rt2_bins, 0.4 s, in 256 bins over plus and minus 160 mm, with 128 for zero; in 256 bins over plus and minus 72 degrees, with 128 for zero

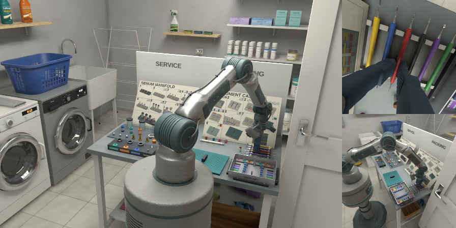R 675 62 16, -4 -2 -100, -87 -50 4, 10. Base. Camera -596 -723 786, 59 71 -37, 77 -63 2

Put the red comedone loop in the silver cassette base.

0 128 128 128 128 128 128 237 128 128 128
